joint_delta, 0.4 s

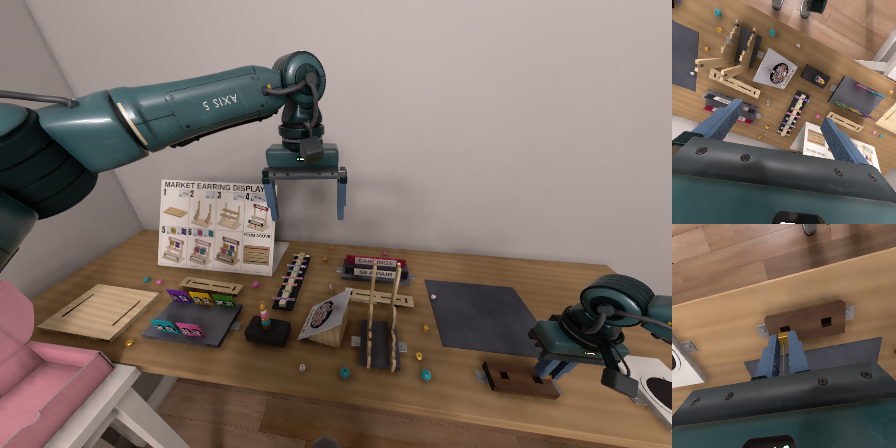R joints 73 91 -92 116 -99 73 -144, 332 -432 60, 1 -1 -100, 17 99 -1, 13. L joints 112 13 -89 72 -71 102 -119, 490 34 339, 0 0 -100, 0 100 0, 110. Torso joints 436. Base. Camera 119 -4 537, 86 -3 -52, -4 -100 0

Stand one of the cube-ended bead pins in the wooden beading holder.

R484488490491487477507495 B500500500
